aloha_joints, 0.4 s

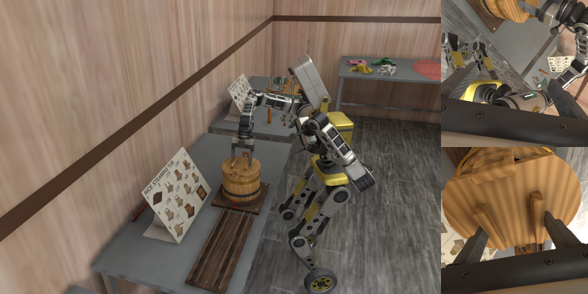R joints 107 7 -99 83 -75 65 9, 464 101 205, 14 33 -93, -91 41 1, 84. L joints 105 92 -51 115 -33 99 -116, 248 283 414, 17 -68 -71, 17 -69 70, 110. Torso joints 390. Base. Camera 666 1528 1117, -6 -87 -50, -100 9 -4
[1.832, 1.610, -0.890, 2.009, -0.579, 1.735, -2.033, 1.00, 1.865, 0.123, -1.725, 1.445, -1.313, 1.127, 0.158, 0.76, 0.390, 0.000, 0.000, 0.000]

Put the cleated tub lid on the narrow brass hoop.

[1.832, 1.610, -0.890, 2.009, -0.579, 1.735, -2.032, 1.00, 1.865, 0.128, -1.727, 1.457, -1.319, 1.120, 0.164, 0.94, 0.390, 0.000, 0.000, 0.000]
